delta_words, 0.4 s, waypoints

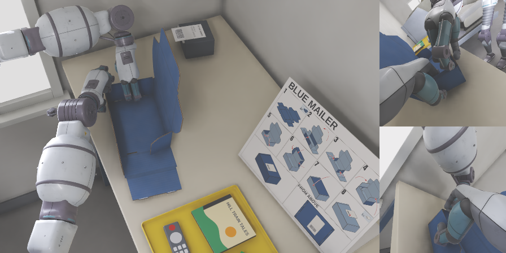R -272 1065 1012, 19 87 47, 14 -49 86, 29, tips 24 24 133, 24 93 135, 9 54 93. L -208 1113 1057, 1 100 0, -33 0 94, 4, tips 22 -51 150, 30 -74 153, 6 -76 153. Base. Camera 1141, 0 77 63, 100 0 0

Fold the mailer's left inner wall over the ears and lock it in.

R right 1 up 3 near 3 tipnear 6 ccw 1 open 1t500500500i500500500m500500499 L down 2 near 1 tipleft 1 close 4t502482493i499515495m501506498 B500500500
